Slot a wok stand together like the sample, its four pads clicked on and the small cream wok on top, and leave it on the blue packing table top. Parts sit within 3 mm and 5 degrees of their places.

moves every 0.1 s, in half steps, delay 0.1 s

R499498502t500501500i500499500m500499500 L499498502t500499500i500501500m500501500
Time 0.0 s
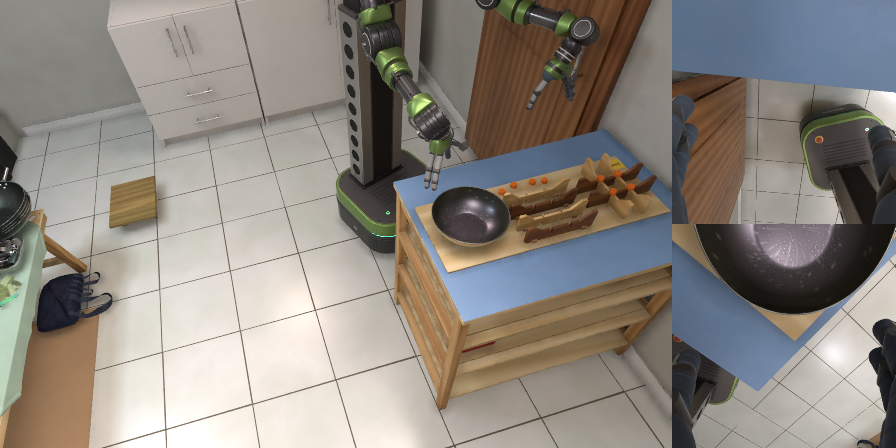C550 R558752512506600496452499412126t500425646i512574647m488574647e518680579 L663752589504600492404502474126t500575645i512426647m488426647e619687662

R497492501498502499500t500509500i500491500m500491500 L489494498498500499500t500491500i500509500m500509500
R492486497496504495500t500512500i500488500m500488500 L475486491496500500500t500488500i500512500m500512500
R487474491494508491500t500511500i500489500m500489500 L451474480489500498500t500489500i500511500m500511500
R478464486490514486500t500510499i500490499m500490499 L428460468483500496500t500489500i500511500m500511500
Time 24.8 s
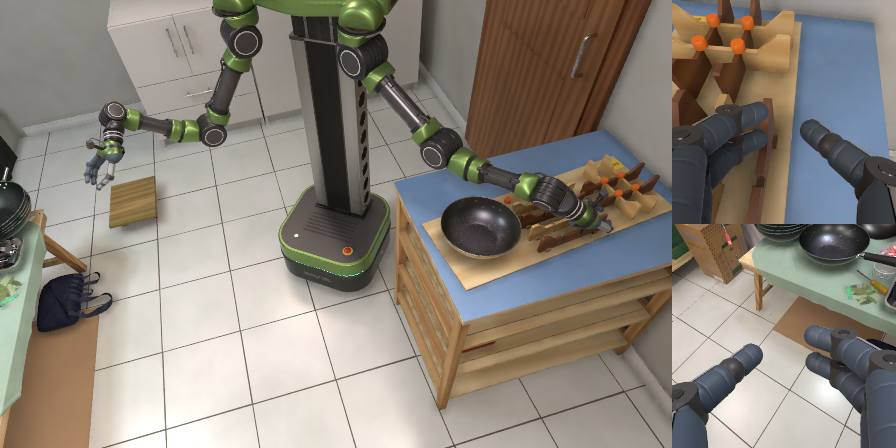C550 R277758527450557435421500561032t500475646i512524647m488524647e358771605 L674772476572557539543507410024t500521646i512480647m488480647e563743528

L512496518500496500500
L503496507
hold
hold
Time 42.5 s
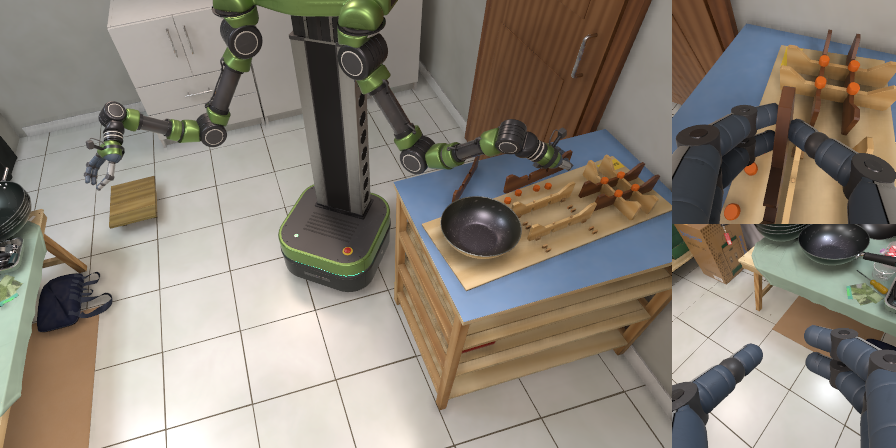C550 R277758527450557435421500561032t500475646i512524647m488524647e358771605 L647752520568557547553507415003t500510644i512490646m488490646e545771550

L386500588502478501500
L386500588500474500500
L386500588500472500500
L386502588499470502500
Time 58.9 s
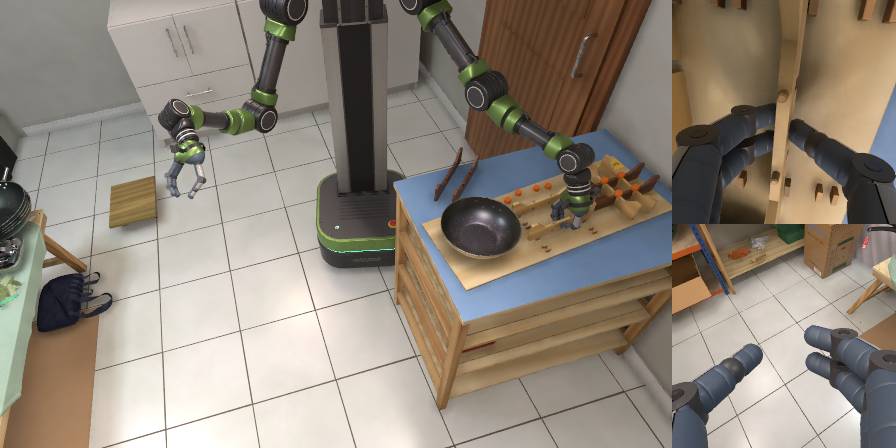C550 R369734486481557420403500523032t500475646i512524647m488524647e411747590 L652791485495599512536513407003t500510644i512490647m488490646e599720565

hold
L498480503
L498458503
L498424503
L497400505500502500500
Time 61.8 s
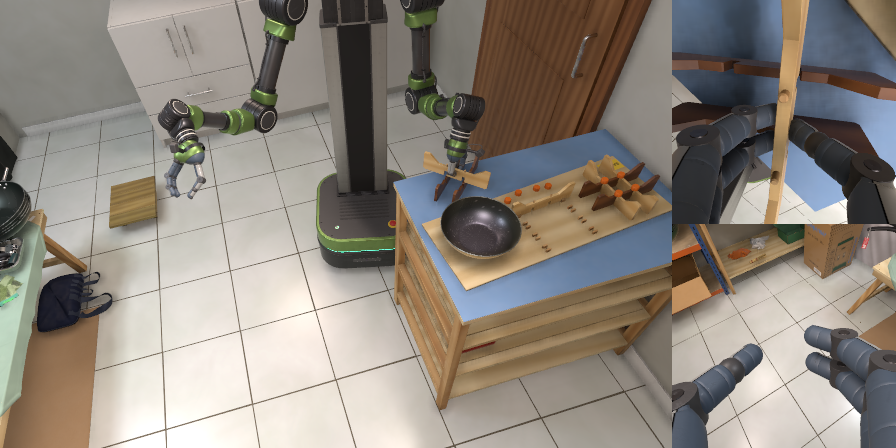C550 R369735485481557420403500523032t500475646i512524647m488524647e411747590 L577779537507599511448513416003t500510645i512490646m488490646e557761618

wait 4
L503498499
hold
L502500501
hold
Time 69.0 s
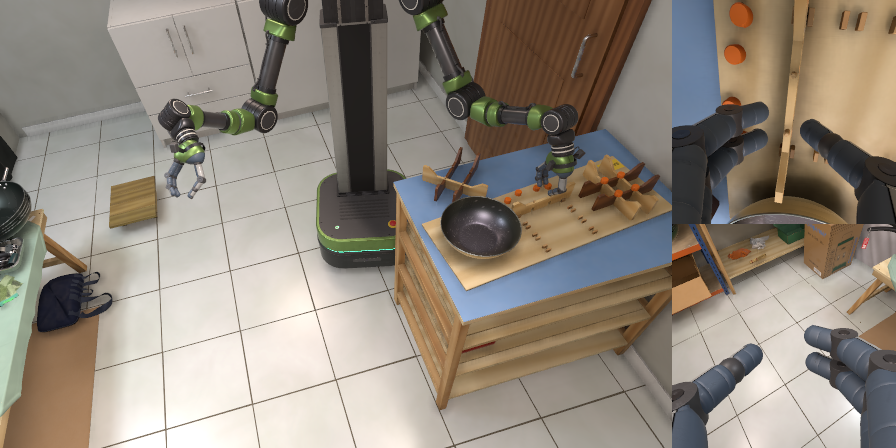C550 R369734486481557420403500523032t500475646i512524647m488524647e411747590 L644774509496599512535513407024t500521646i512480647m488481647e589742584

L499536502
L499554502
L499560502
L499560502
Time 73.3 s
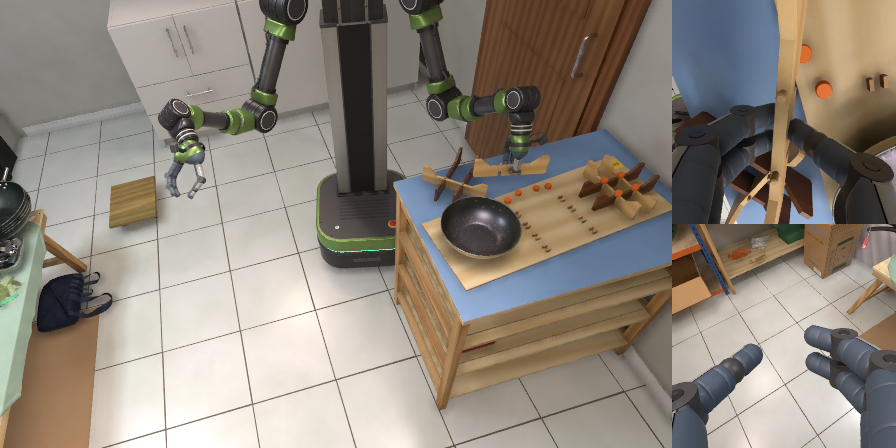C550 R369734486481557420403500523032t500475646i512524647m488524647e411747590 L614768530502599512491512401003t500509645i512489646m488490647e573756602

L387500582502550501500
L387502582502550501500
L391506580502548501500
L405528569501542503500
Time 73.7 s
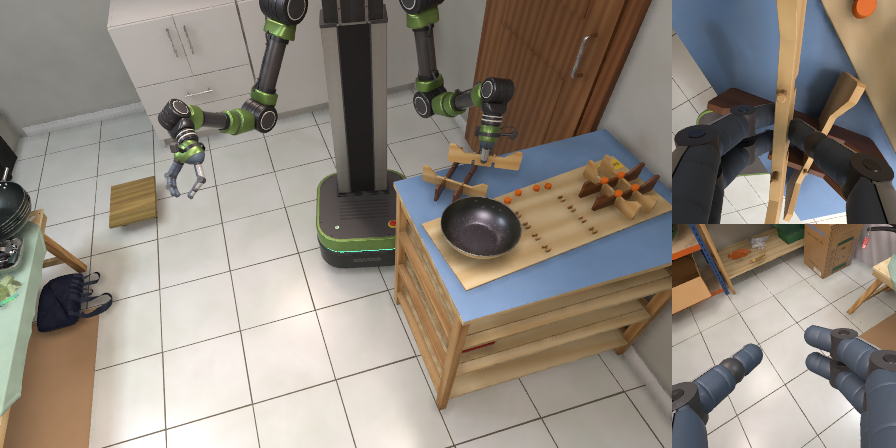C550 R369734486481557420403500523032t500475646i512524647m488524647e411747590 L596769543506599512464513408003t500509645i512489646m488490646e563760614

L425548556501534503500
L452558538501522503500
L475554520
L490536508
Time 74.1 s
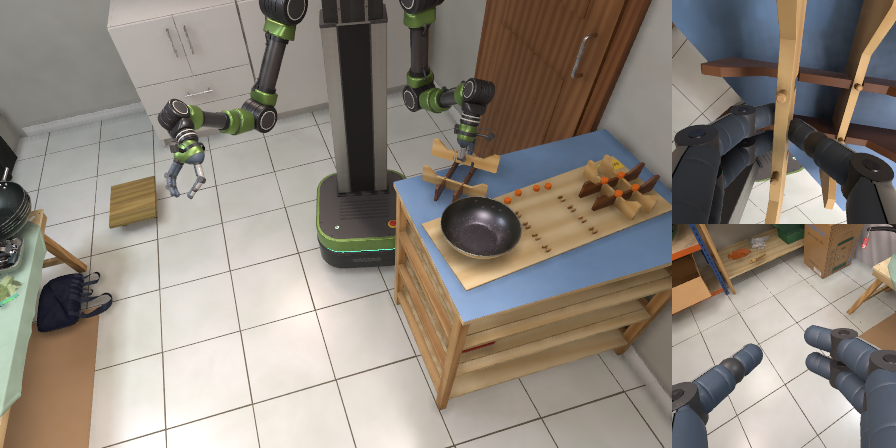C550 R369734486481557420403500523032t500475646i512524647m488524647e411747590 L586777550507599511450513414003t500509645i512489646m488490646e556762625

L498518503500502500500
hold
hold
hold
hold
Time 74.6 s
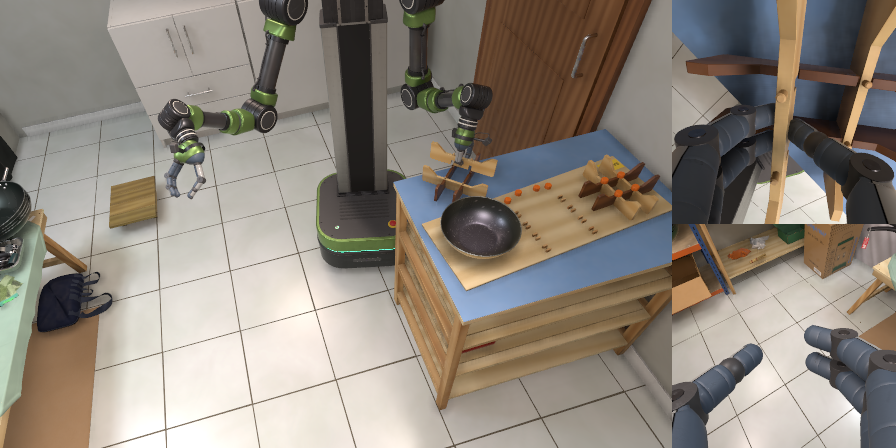C550 R369734486481557420403500523032t500475646i512524647m488524647e411747590 L585779551507599511449513415003t500509645i512489646m488490646e555762627

hold
L502500501
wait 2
L502506501501500498500
L503512499502500497500
L503518499505500496500
L501522498506500494500
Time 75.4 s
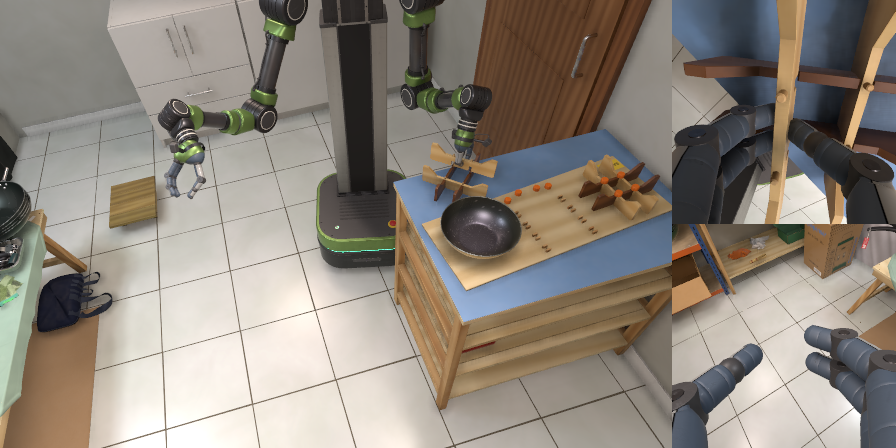C550 R369734486481557420403500523032t500475646i512524647m488524647e411747590 L586781550508599512449515415003t500509645i512489646m488490646e555762627

L500524500
L502524501
L501518503
hold
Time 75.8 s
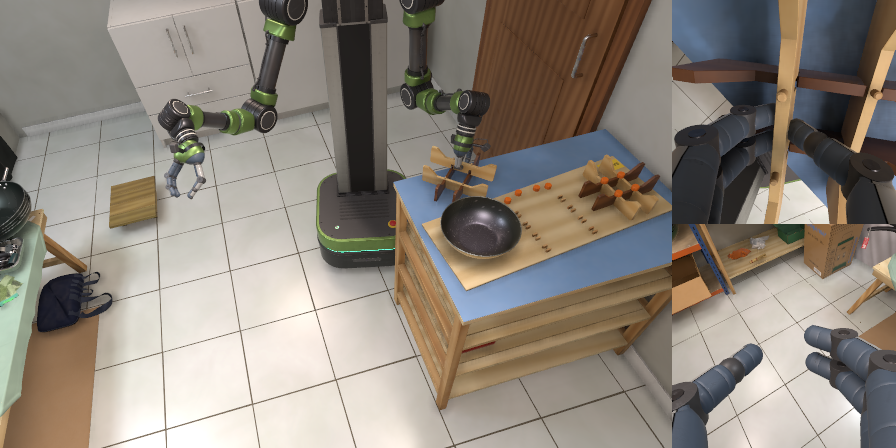C550 R369734486481557420403500523032t500475646i512524647m488524647e411747590 L586785550510598514450517415003t500509645i512489646m488490646e554762628

hold
hold
hold
L502508501
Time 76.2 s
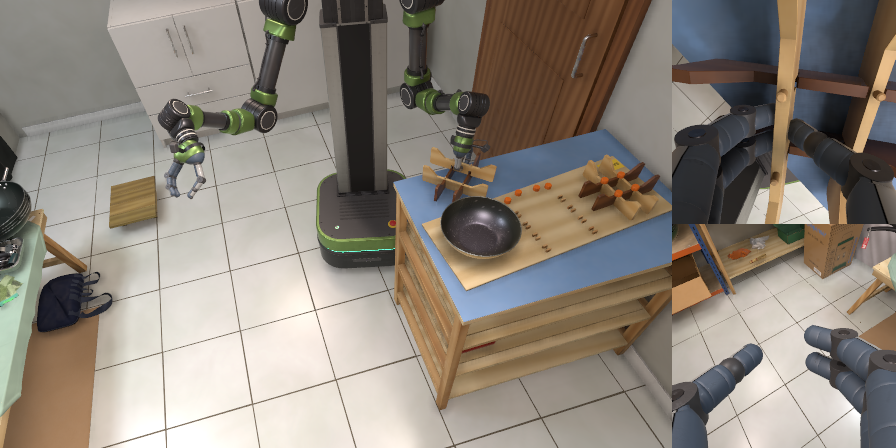C550 R369735486481557420403500523032t500475646i512524647m488524647e411747590 L586785550510598514450517415003t500509645i512489646m488490646e554762628

L501518503
L501526503
L501530503
L501532503t500477488i500521489
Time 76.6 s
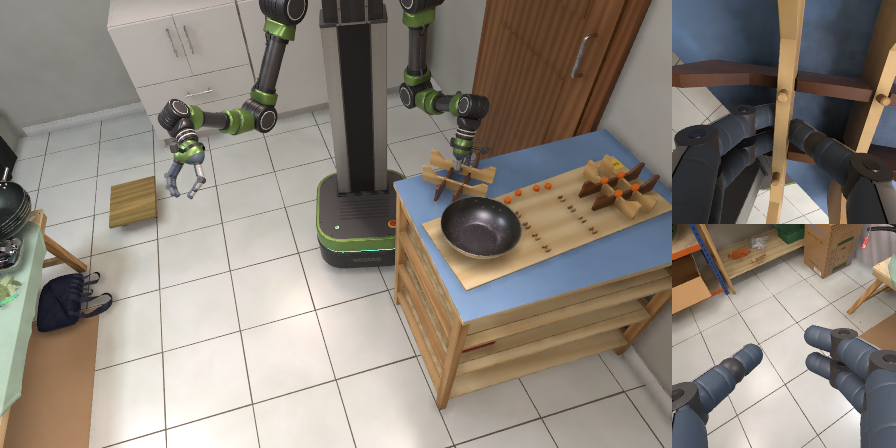C550 R369735486481557420403500523032t500475646i512524647m488524647e411747590 L586788550510598514450517415003t500510645i512490646m488490646e554762629

L502534501
L502534501
L502528501
L502514501
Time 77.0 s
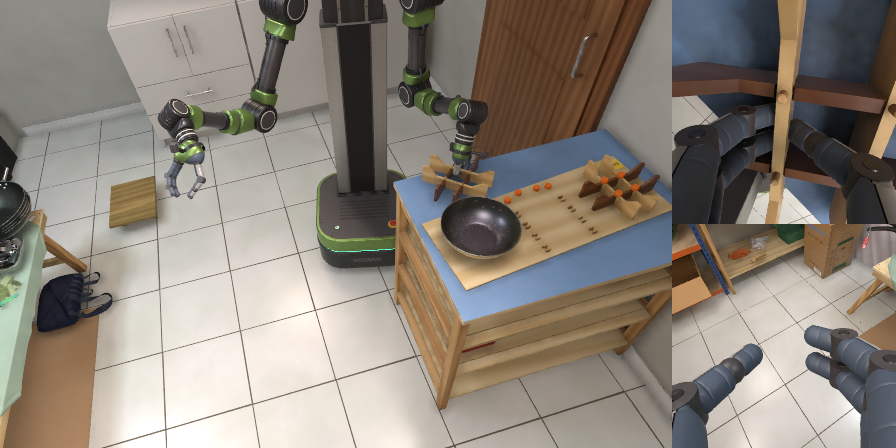C550 R369735486481557420403500523032t500475646i512524647m488524647e411747590 L586793550510598514450517415003t500509645i512490646m488490646e553762631

L501502503t500483492i500516493m500516493
L501500503t500494498i500506498m500506498
Lt500501500i500499500m500499500
Lt500502500i500498500m500498500
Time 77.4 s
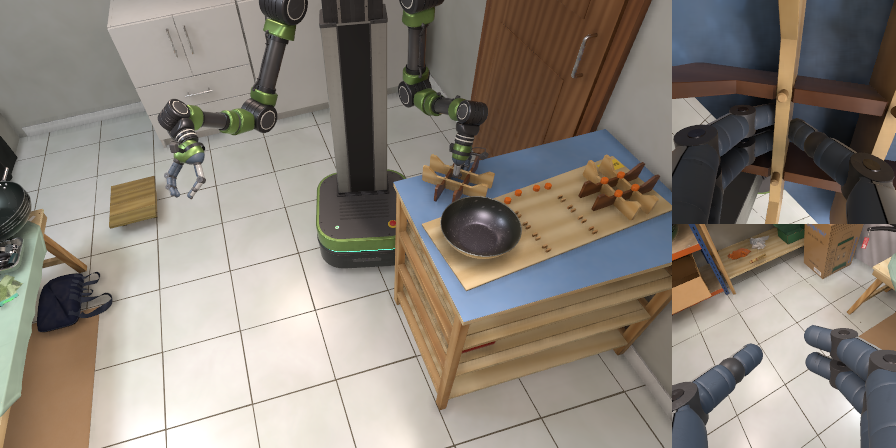C550 R369735486481558420403500523032t500475646i512524647m488524647e411747590 L586793550510598514450517415005t500511645i512488646m488489647e553762631

Lt500503500i500497500m500497500
Lt500504500i500496500m500496500
Lt500509500i500492500m500493500
L502498501i500494500
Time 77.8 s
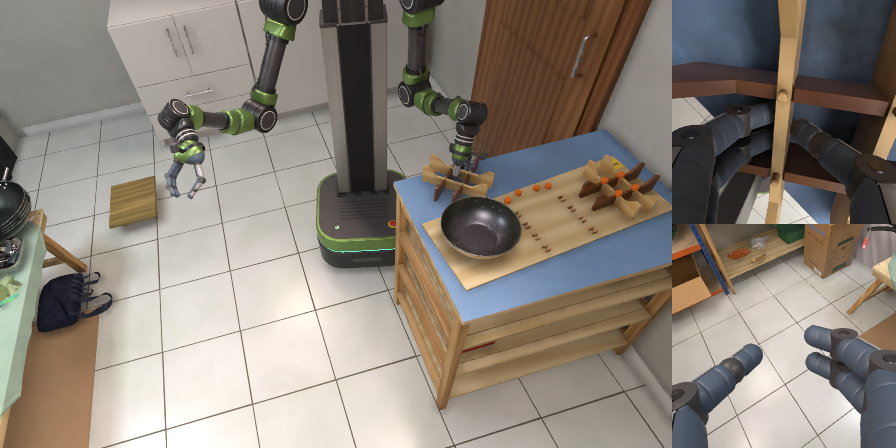C550 R369734486481557420403500523032t500475646i512524647m488524647e411747590 L585793550510598514450517415014t500515645i512484646m488484647e553762631

hold
hold
hold
hold
L502482501
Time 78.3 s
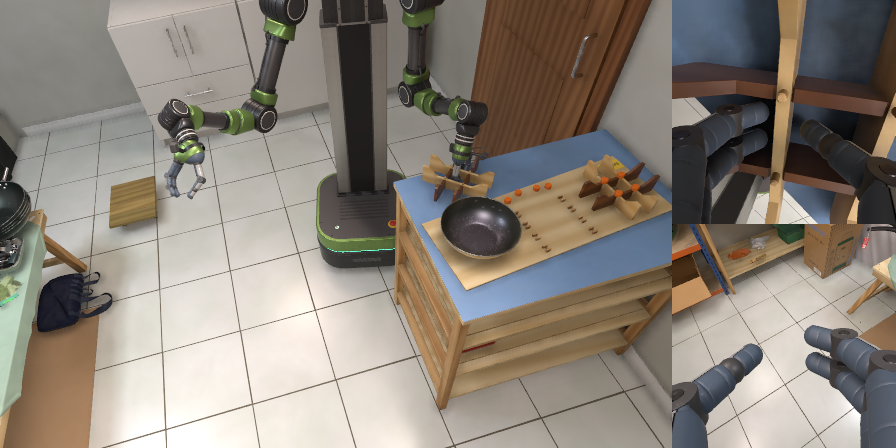C550 R369734486481557420403500523032t500475646i512524647m488524647e411747590 L586793550510598514450517415024t500521645i512480647m488480647e553762631

L502462501
L504434498
L510414492499498502500t500504500i500496500m500496500
L532410473496494502500
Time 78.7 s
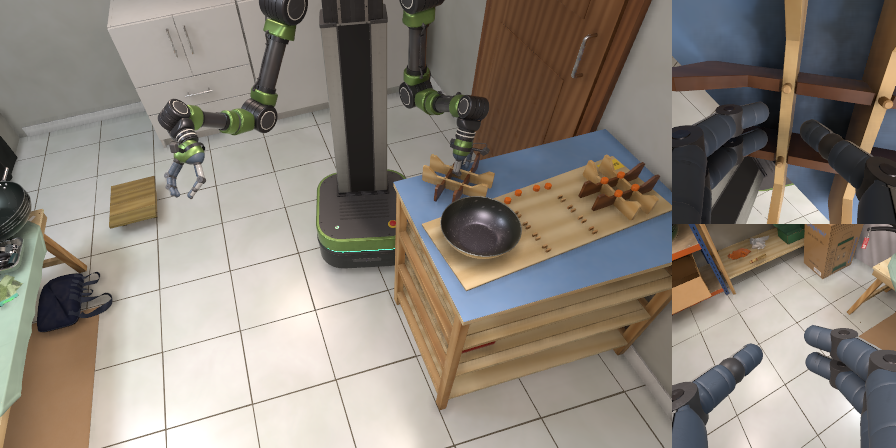C550 R369734486481557420403500523032t500475646i512524647m488524647e411747590 L586785550510599514450517415025t500522645i512480647m488480647e555762627

L554422449495488504500
L576448430495484504500
L589474417492480505500
L595490412492480505500
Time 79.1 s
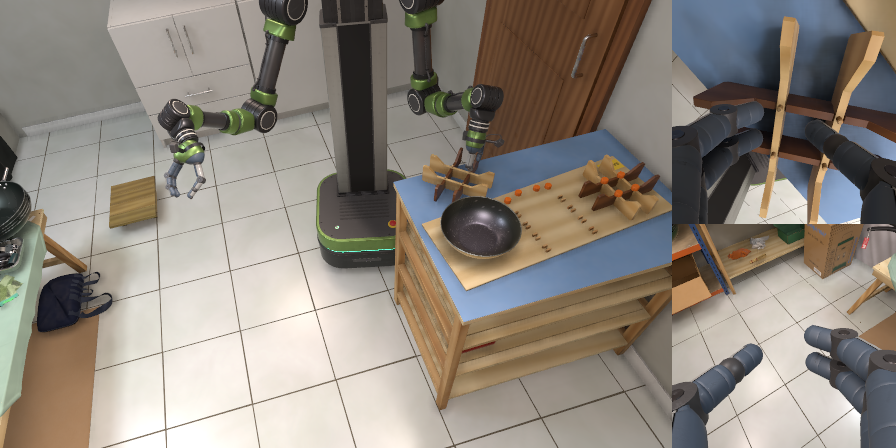C550 R369735486481557420403500523032t500475646i512524647m488524647e411747590 L596775539507599512457514411032t500525645i512476647m488476647e563760613

L596498410491480503500
L596502410491480503500
L591510414491480503500
L577530429491482503500
